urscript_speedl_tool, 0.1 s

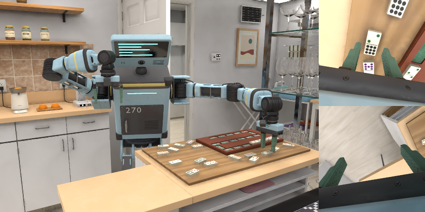R -249 208 1252, 0 100 0, 99 0 11, 110. L 512 422 1173, -1 100 1, -54 -1 84, 43. Base. Camera 470, 0 18 98, 100 1 0

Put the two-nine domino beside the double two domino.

speedl(in_tool([0.000, 0.000, 0.000, 0.00, 0.00, 0.00]), a=5) # right
rq_move(0) # right
speedl(in_tool([0.000, -0.003, 0.010, 0.00, 0.00, 0.00]), a=5) # left
rq_move(156) # left
set_base([0.000, 0.000, 0.00])
